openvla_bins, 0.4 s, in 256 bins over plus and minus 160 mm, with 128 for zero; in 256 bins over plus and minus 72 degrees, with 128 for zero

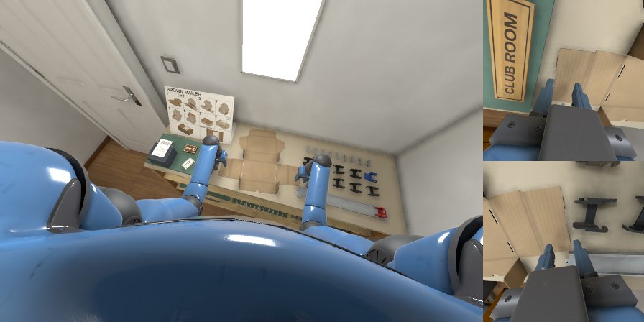R 332 104 910, -10 44 89, 99 17 3, 36. L -118 17 953, 12 47 88, 98 7 -17, 36. Base. Head 9 63. Camera 1751, 0 -45 -89

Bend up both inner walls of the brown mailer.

127 138 150 128 128 127 99 130 139 150 128 126 128 97 128 128 128 128 128
